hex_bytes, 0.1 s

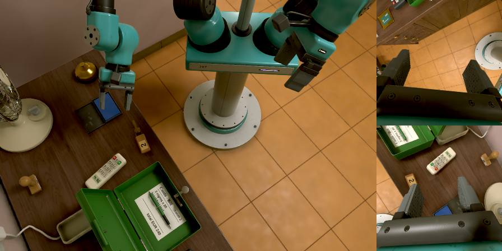R -219 733 382, -15 64 -75, -91 -38 -14, 61. L 231 544 371, -40 85 -34, -1 37 93, 94. Camera 936, 0 92 39, 100 0 0

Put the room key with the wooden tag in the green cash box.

7B27798BE8D881683559E800800800800800800000
